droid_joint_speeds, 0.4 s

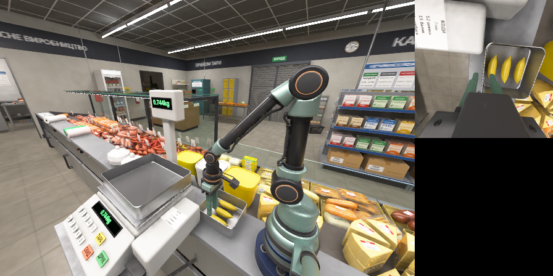R joints -9 -4 144 40 9, 255 43 979, 0 0 -100, 0 -100 0, 26. Camera 34 384 1422, 54 -76 -35, -81 -58 0

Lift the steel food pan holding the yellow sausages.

[0.01, 0.50, 0.02, -0.52, -0.01, 0.67]
